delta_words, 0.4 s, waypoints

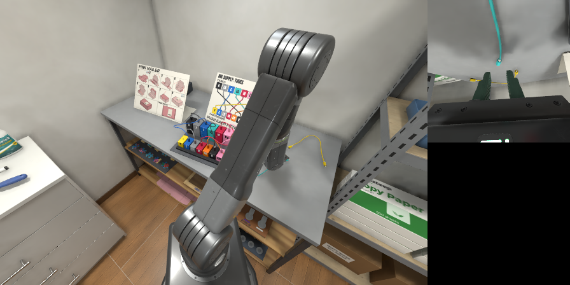R 326 610 525, 62 70 35, -50 0 87, 28. Base. Head -7 44. Camera 672, 0 70 71, 100 0 0

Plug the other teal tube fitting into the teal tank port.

R right 40 down 47 away 24 tipaway 0 B500500500
